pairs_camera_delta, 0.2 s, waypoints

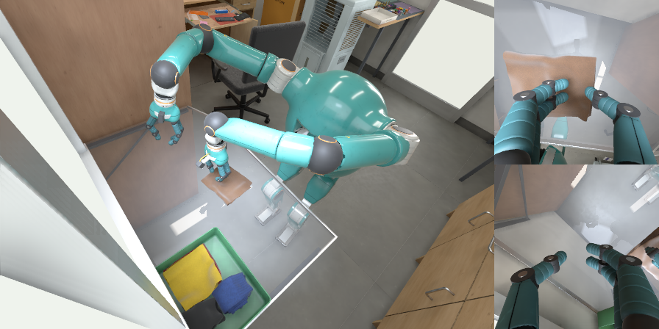R -279 -91 805, -25 64 73, 97 21 15, 29, tips 0 -24 146, 12 22 146, -12 22 147. L -113 30 853, -11 61 78, -74 -58 34, 24, tips 0 21 146, 12 -20 146, -12 -20 147. Base. Camera 1574, 12 -61 -78

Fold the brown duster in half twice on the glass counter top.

R: position x=+0 y=+0 z=+0 grip=-1 thumb thumb_x=+0 thumb_y=+0 thumb_z=+0 index index_x=+0 index_y=+1 index_z=+0 middle middle_x=+0 middle_y=+0 middle_z=+0 | L: position x=+4 y=-2 z=+9 rotation rx=+0.1 ry=-0.6 rz=-0.8 grip=+1 thumb thumb_x=+0 thumb_y=+0 thumb_z=+0 index index_x=+0 index_y=+0 index_z=+0 middle middle_x=+0 middle_y=+0 middle_z=-1 | base forward=+0 left=+0 turn_left=+0.0
